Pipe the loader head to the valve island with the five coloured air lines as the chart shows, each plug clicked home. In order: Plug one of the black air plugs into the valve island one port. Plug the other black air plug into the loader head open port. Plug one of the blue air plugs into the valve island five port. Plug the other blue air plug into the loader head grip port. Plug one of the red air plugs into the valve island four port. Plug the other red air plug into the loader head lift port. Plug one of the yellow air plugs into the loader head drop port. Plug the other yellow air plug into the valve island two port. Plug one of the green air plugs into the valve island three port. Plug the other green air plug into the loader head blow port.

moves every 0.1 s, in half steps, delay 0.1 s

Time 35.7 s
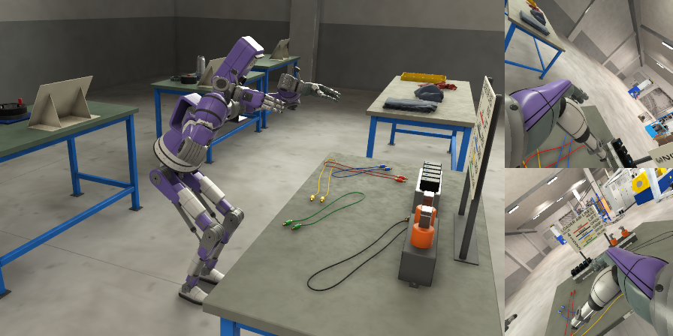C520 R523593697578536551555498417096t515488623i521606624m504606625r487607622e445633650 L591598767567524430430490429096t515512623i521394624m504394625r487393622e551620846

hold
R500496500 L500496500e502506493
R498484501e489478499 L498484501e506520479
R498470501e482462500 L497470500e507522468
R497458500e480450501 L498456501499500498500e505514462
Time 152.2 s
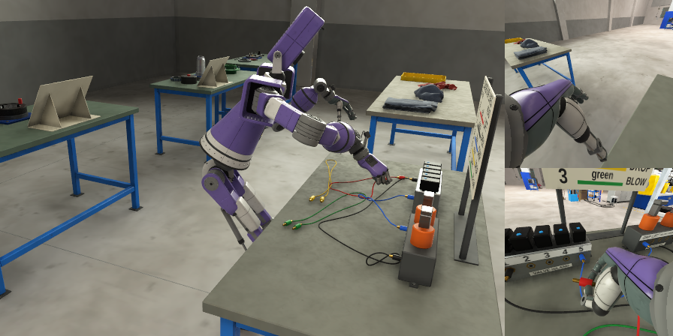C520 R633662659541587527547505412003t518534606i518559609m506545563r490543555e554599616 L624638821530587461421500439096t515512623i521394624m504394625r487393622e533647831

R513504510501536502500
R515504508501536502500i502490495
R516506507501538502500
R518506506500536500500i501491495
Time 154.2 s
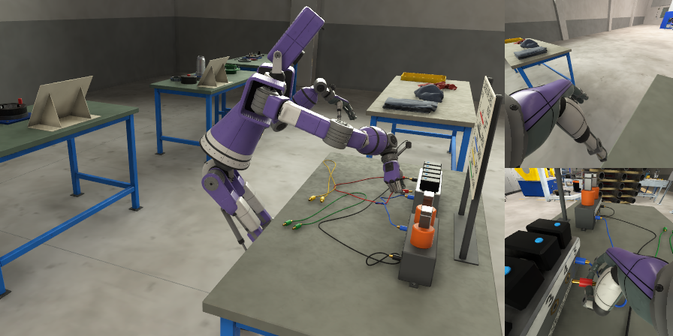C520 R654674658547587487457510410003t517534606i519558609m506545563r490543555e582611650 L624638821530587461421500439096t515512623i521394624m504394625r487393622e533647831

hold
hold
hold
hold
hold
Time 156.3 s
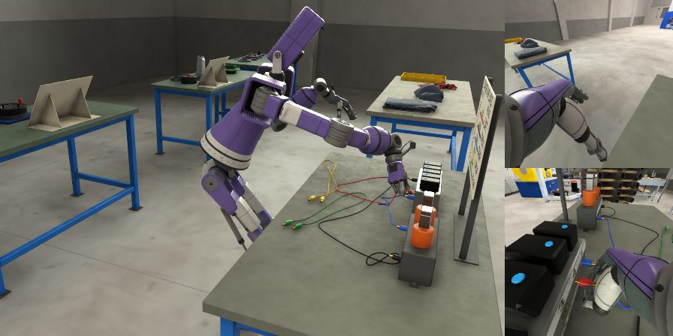C520 R658673657548587486455511411003t517534606i518558608m506545563r490543555e584611653 L624638821531587461421500439096t515512623i521394624m504394625r487393622e533647831

Rt502515493i503485491
Rt503516492i504483490
Rt503518490i504482488
hold
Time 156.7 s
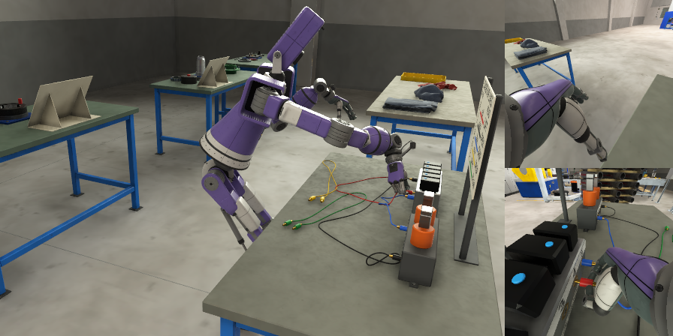C520 R658673657548587486455511411003t516534606i518558608m506545563r490543555e584611653 L624638821531587461421500439096t515512623i521394624m504394625r487393622e533647831

Ri504482489
hold
R507500499500502500500
R512500498500504500500
R515500496500506500500
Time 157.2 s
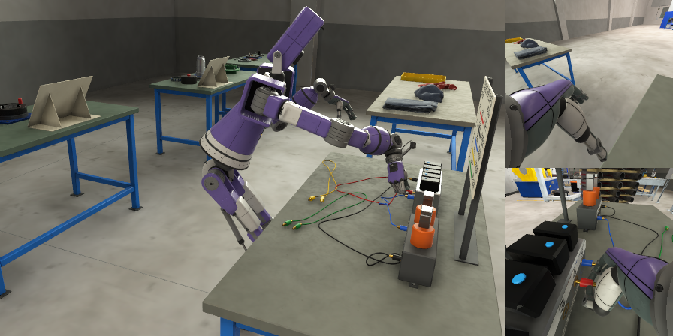C520 R659673656548587486454511412003t516534606i518558608m506545563r490543555e584611655 L624638821531587461421500439096t515512623i521394624m504394625r487393622e533647831

R515500496501508502500
R516498494500508500500
R519498495500506500500
R519498495500504500500
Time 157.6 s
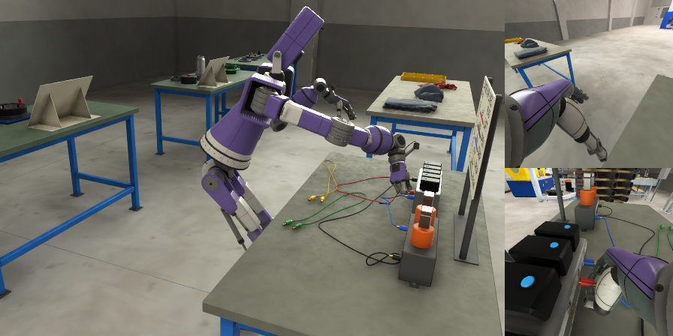C520 R660674656546587483449510414002t515535606i518558608m506545563r490543555e586611660 L624638821531587461421500439096t515512623i521394624m504394625r487393622e533647831

R515500496
hold
hold
R507500496500498500500
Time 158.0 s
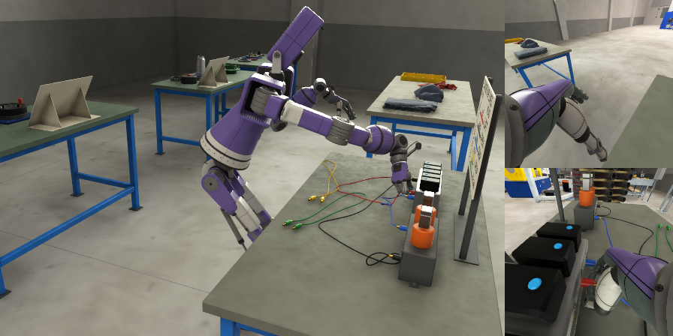C520 R661673656546587483448510415002t514535605i518559608m506545563r490543555e586611661 L624638821531587461421500439096t515512623i521394624m504394625r487393622e533647831

R502500499500496500500
R498500501500494500500
R497500503500494500500
R497500503500496500500
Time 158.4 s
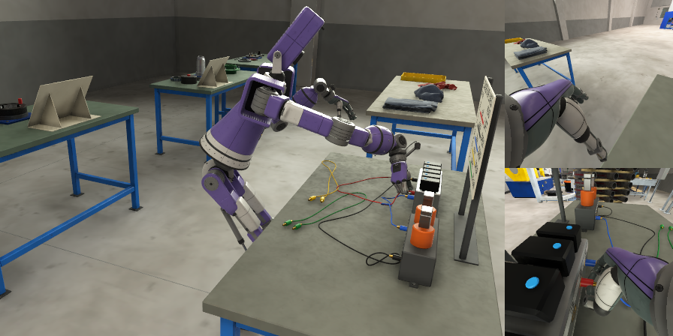C520 R661673656546587484451510413002t516534606i518558608m506545563r490543555e585611658 L624638821530587461421500439096t515512623i521394624m504394625r487393622e533647831

R497500503t503516491i503484490
R497500503500498500500t503514493i503486492
Rt503515492i503484491
Rt503517490i503483489
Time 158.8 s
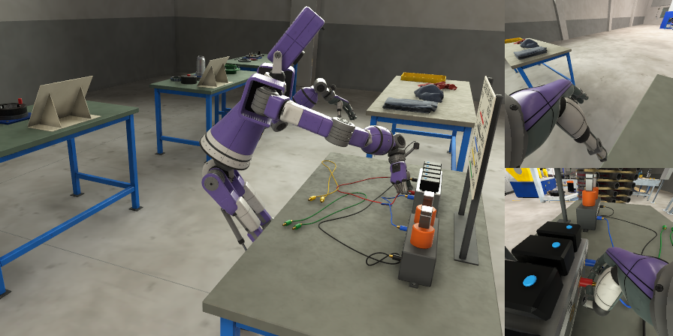C520 R661674656547587485452510413003t517534606i518558608m506545563r490543555e585611657 L624638821530587461421500439096t515512623i521394624m504394625r487393622e533647831

Rt503518490i504482489
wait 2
Rt502516491i503484490m500499501r500500501
R497496503t502508497i502493495m500499505r500498505
R498488501t501499499i500503498m500498508r500497507
R497478503t500495500i498506499m500500506r500499505
R493462504t500495500i498506499m500500506r500499506
